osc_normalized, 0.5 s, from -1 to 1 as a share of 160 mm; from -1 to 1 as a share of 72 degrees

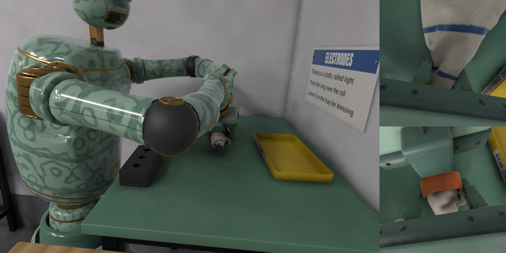R 503 22 912, 14 55 -82, 99 -13 8, 66. L 507 60 890, -2 -22 -98, 99 -11 1, 34. Base. Camera 446 -752 1184, -5 95 -30, 100 6 3

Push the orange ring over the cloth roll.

[0.084, -0.026, 0.231, 0.029, -0.016, 0.009, 0.05, 0.087, -0.024, 0.258, 0.034, -0.015, 0.006, 0.56, 0.000, 0.000, 0.000]
